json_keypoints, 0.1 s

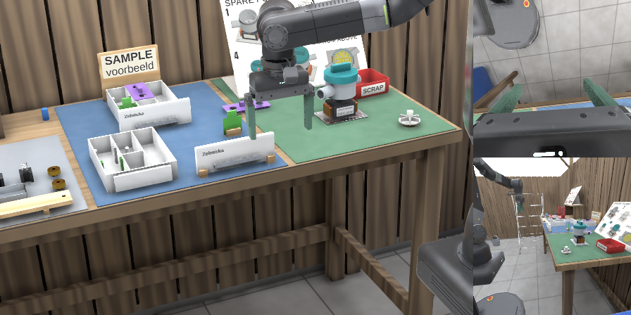R 287 387 207, 0 0 -100, 0 100 0, 110. Base. Camera -1067 876 850, 86 -25 -44, -30 -95 -5
{"arm": {"points": [286.6, 387.0, 327.0, 286.6, 321.8, 207.2, 286.6, 451.8, 206.9]}, "base": [0.0, 0.0, 0.000]}

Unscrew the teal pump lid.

{"arm": {"points": [287.1, 386.7, 327.0, 287.1, 321.5, 207.1, 287.1, 451.5, 206.9]}, "base": [46.6, -31.6, 0.017]}
